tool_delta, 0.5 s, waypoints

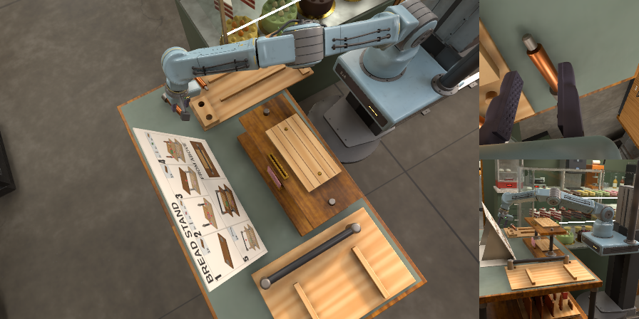R -252 775 445, -30 95 -12, -79 -32 -53, 35. Base. Camera 853, -5 95 32, 100 5 0

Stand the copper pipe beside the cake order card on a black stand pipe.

R467493531510482481500 B500500500
